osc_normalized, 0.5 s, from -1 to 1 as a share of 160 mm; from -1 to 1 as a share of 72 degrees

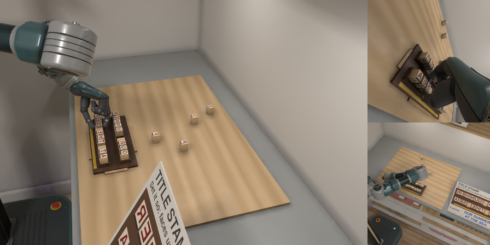R 377 -163 44, -1 -50 -87, 100 0 -1, 12, tips 14 27 124, 15 63 125, 6 45 63, -10 42 56, -22 42 51. Base. Camera 390 -1030 643, 23 78 -58, 96 -27 1

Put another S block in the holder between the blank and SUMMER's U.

[0.004, 0.000, 0.096, 0.004, 0.001, 0.000, 0.57, 0.005, -0.028, 0.000, 0.000, 0.044, 0.000, 0.000, -0.004, 0.045, 0.003, -0.011, 0.036, -0.002, -0.005, 0.026, 0.000, 0.000, 0.000]
